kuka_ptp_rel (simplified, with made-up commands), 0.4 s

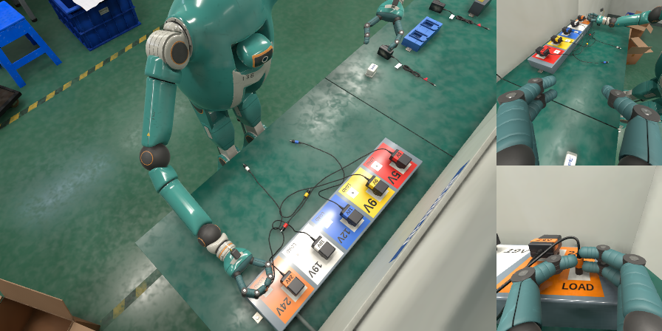R joints 27 47 -19 59 -141 -20 -80, 650 -496 874, 100 2 4, 2 -100 8, 3, tips 0 -11 129, 12 8 130, -12 10 131. L joints 0 84 12 100 -40 67 -161, 399 361 1043, 30 -81 -50, -94 -35 0, 68, tips 0 43 145, 12 -42 146, -12 -42 146. Torso joints 479. Base. Camera 745 -630 1841, -37 34 -86, 72 69 -3

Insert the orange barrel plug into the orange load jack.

R: PTP_REL {A1 -0.67, A2 0.72, A3 1.68, A4 3.00, A5 0.67, A6 2.54, A7 -1.01}
R: GRIP(0.0)
L: PTP_REL {A1 -0.45, A2 -0.07, A3 0.48, A4 0.05, A5 0.05, A6 0.10, A7 -0.11}
L: GRIP(68.1)
